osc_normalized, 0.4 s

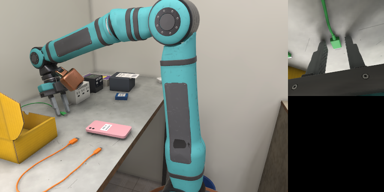R 565 -113 877, -34 21 -92, -51 -86 0, 32. Base. Camera 109 602 1248, 15 -92 -36, -99 -17 1

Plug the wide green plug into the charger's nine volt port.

[-0.001, -0.001, -0.002, 0.000, 0.000, 0.000, 1.00, 0.000, 0.000, 0.000]
